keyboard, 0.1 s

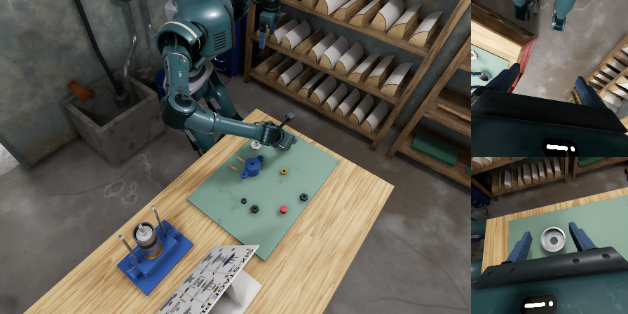R 218 858 767, 46 67 58, 78 0 -62, 74. L 148 664 1136, 0 100 0, 41 0 91, 110. Base. Camera 937, 2 79 61, 100 -2 0

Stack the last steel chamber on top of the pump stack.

R> f11 s1
